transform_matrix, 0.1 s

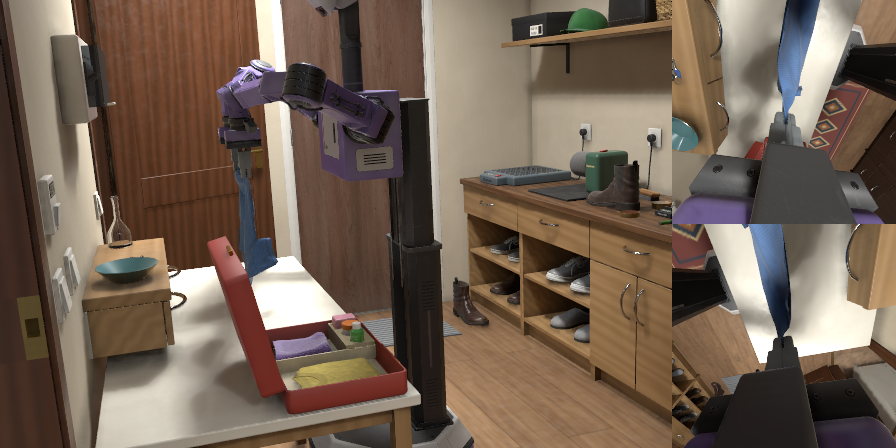R 402 -92 382, 0 0 -100, 100 1 0, 3. L 401 105 382, 0 0 -100, -100 -1 0, 4. Base. Camera 605 2077 619, -22 -96 -20, -97 24 -7
right matrix: -0.008 1.000 0.001 0.402 1.000 0.008 0.001 -0.092 0.001 0.001 -1.000 0.382; gripper: 0.003
left matrix: 0.006 -1.000 0.003 0.401 -1.000 -0.006 -0.002 0.105 0.002 -0.003 -1.000 0.382; gripper: 0.004
base: 0.000 0.000 0.000

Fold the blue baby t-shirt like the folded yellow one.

right matrix: -0.009 1.000 0.003 0.402 1.000 0.009 0.001 -0.092 0.001 0.003 -1.000 0.382; gripper: 0.002
left matrix: 0.007 -1.000 0.005 0.401 -1.000 -0.007 -0.002 0.105 0.002 -0.005 -1.000 0.382; gripper: 0.003
